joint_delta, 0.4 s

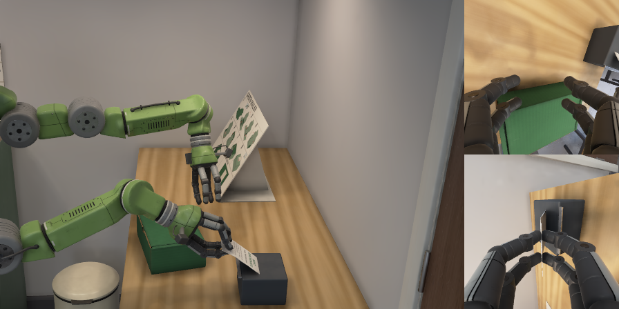R joints -14 -8 42 76 -3 -63 -141, 689 -119 134, 86 -7 -50, -50 4 -87, 0, tips 18 -6 146, 18 6 145, -18 6 146, -18 -6 146. L joints 7 35 48 14 64 -114 133, 679 155 123, 10 -44 -89, 14 -88 45, 60, tips 18 38 147, 18 -38 146, -18 -38 147, -18 39 146. Torso joints 685. Base. Camera 481 -1338 861, 16 91 -37, 99 -16 4

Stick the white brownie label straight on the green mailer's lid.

R494482536529524443505501t500507497i500490495m500489495r500512494 L500501499500499501500501t500500500i500500500m500500500r500500500 B500500500
